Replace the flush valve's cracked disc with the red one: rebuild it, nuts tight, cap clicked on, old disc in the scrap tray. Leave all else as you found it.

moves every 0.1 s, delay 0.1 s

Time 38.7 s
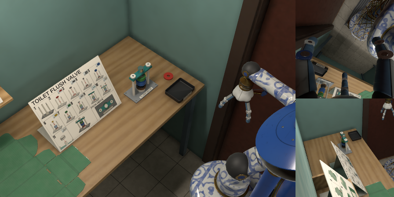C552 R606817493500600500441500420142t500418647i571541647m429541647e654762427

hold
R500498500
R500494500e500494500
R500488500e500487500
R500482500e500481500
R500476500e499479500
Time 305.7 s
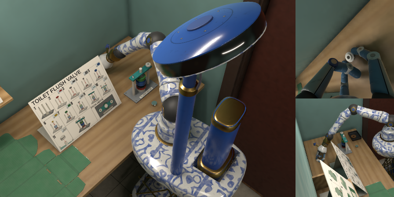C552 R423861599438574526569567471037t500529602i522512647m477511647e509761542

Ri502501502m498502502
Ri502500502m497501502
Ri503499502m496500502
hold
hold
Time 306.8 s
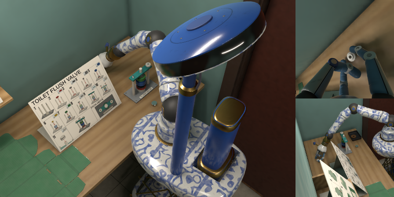C552 R423858599438574526569567472038t500529602i524509650m475509650e509759541

hold
Ri491500497m510499497
hold
Rm508499497
hold
hold
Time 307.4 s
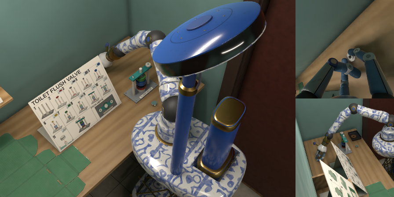C552 R423858599438574526569567472027t500529602i516509647m484509647e509759541

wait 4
Ri506504499m493504500
hold
Ri507504500m492505500
Ri507504500m494504500
hold
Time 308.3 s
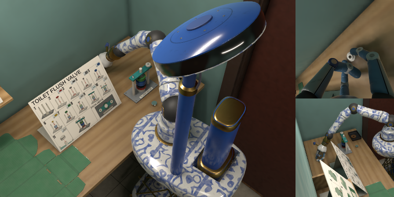C552 R423858599438574526569567472036t500529602i521512646m478512646e509759541

hold
hold
hold
hold
R500502500
R501505500
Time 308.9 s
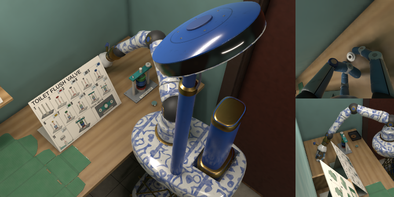C552 R423858599438574526569567472043t500529602i526515646m474515647e509759541

hold
hold
R500500500
hold
Ri497498500m503498500
hold
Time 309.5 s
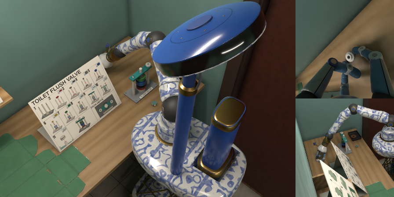C552 R423860599438574526569567472043t500529602i526515646m474515647e509760542

hold
hold
hold
hold
hold
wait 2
